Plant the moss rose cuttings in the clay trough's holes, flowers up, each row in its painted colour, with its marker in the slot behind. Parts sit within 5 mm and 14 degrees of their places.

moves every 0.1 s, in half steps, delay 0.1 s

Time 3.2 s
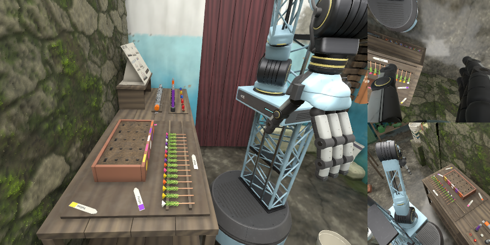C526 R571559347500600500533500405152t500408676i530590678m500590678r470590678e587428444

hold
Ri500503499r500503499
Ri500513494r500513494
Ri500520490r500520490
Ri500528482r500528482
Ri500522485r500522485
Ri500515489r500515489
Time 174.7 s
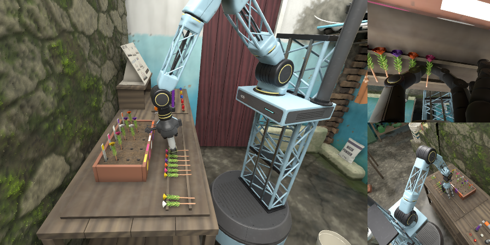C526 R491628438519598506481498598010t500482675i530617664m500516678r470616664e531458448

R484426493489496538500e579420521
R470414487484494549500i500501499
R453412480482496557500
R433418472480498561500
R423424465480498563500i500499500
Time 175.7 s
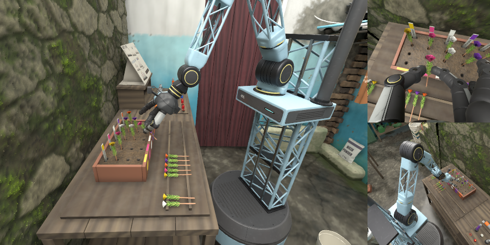C526 R459591424431571483478503598010t500482675i530615664m500516678r470616664e553440451

R451504476500516556500e464576393
R463514481502518552500e466590383
R476520487504516544500
R486522492505512536500
R496516498503508522500
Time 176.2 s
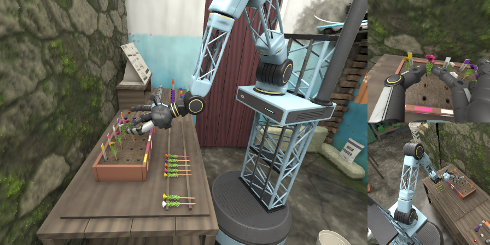C526 R448592419407535493491495599010t500482675i530615664m500516678r470616664e545459427

hold
R500502500
hold
hold
hold
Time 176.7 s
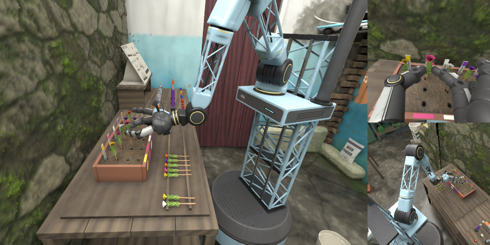C526 R448593419404529496494493600010t500482675i530615664m500516678r470616664e544462424

R500502500
hold
hold
hold
R500510502498500500500
R500520502496500500500
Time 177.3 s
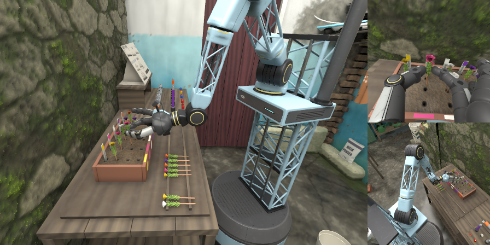C526 R448594419404529496494494600010t500482675i530615664m500516678r470616664e544463424

R498532500
R500538500
R502544500
R502540500
R502532502
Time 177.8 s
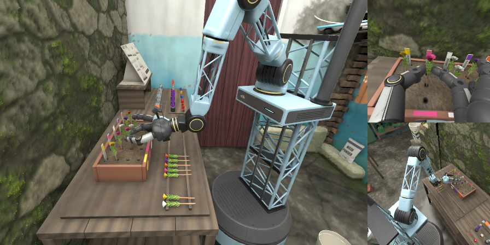C526 R448603419404529496494495600010t500482675i530615664m500516678r470616664e538471420

R502522500
hold
R500502500
hold
hold
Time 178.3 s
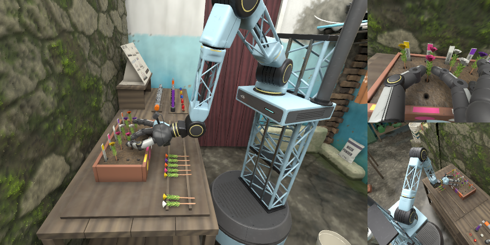C526 R448607419404529495494495600010t500482675i530615664m500516678r470616664e537474419

Rt500501500m500499500
Rt500499500m500499500
Rm500501500
Rt500499500
Rt500499500m500502500
Rt500498500m500502500
Rt500497500m500503500
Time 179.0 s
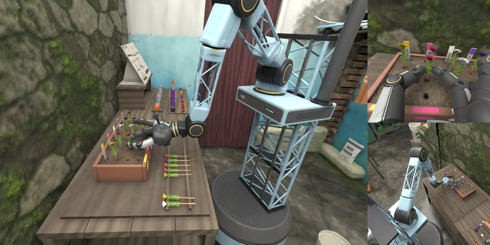C526 R448607419404529495494495600013t500481676i530615664m500517678r470616664e537474419

Rt500497500i500504497m500503500r500504497
Ri500506495r500506495
Rt500498500i500507495r500507494
R506498500i500506496m500501500r500505495
R516494501i500504497r500504497
R530486503498500498500
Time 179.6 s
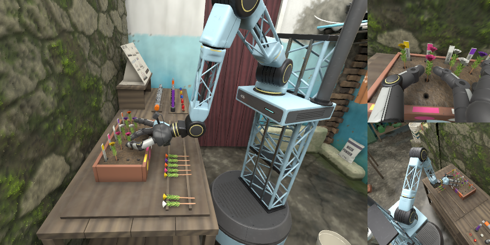C526 R449607419404529495494495600020t500477676i530624658m500521678r470623658e538473419

R542474503496498492500e530454515
R544468506493496478500i500503497e547428528
R542474505489494462500e565408538
R540484507488492450500t500502500i500503497m500498500e562404558
R546498512488492442500i500501499m500497499r500499501e543408588
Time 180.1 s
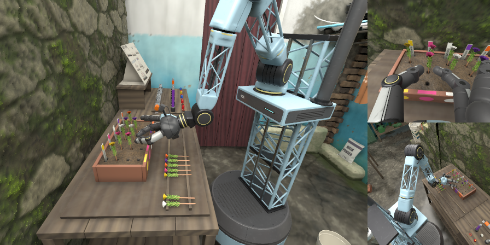C526 R458602420410542491491502600020t500477676i530622659m500521678r470625657e547460424

R553508516492494438500t500501500i500503497m500499500r500500499e523420603
R557520518498496438500t500501500i500503497m500498500
R559528516502496438500m500501500
R562536514506498438500t500502499i500503497m500497499r500502498
R559540516510500438500t500501500i500505496m500499500r500503497
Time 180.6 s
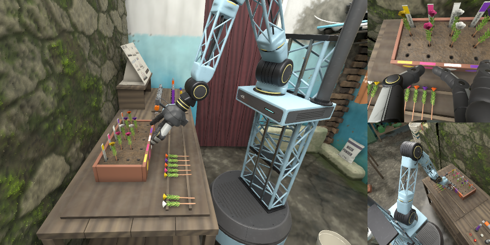C526 R474607423448584485491513599017t500479676i530621661m500519678r470620661e552441449

R556544514512502438500m500500501r500503497
R548546512514502438500m500501501
R538544509514504438500i500501499r500503497
R530540505514504440500r500506494
R518530505512504450500
